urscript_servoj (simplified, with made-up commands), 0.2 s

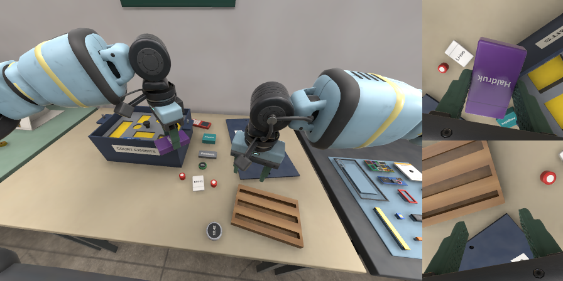R joints 130 27 -95 110 -80 87 -80, 440 -76 966, 1 -1 -100, 29 96 0, 62. L joints 130 35 -87 102 102 -98 18, 490 151 1028, 0 0 -100, 76 65 -1, 49. Torso joints 394. Base. Head 6 43. Camera 201 8 1303, 73 7 -68, 10 -100 0
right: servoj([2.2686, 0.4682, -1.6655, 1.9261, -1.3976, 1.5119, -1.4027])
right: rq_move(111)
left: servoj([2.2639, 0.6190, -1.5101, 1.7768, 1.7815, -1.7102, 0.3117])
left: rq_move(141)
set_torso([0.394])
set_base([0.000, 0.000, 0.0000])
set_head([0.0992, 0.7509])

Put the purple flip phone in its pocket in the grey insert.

right: servoj([2.2410, 0.3879, -1.6744, 2.0336, -1.4360, 1.4711, -1.2076])
left: servoj([2.2741, 0.5659, -1.5189, 1.5317, 1.7567, -1.7430, 0.4000])
left: rq_move(163)
set_head([0.0976, 0.7508])
